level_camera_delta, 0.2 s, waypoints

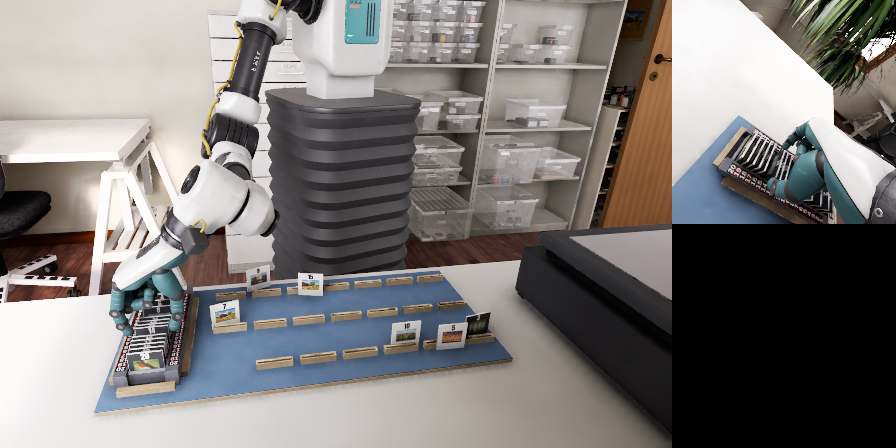R -263 398 540, 0 100 0, -98 0 -21, 31, tips 15 15 124, 15 78 126, 7 43 69, -10 41 61, -21 40 55. Base. Camera 460, 1 39 92, 100 -2 0

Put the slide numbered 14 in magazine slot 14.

R513482509500497500505t500497500i500504499m500500504r500500503l500500501 B500500500
